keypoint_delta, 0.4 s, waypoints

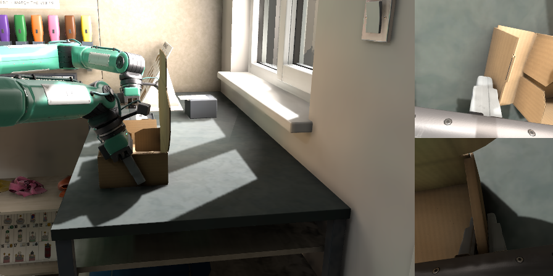R -157 370 905, 44 90 4, 18 -4 -98, 11. L -229 346 1248, 8 92 -38, 17 -38 -91, 0. Base. Camera 394, 0 29 96, 100 -1 0

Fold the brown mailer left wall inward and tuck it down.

R499515502508498493506497502 L503517493501496494501497494 B500500500
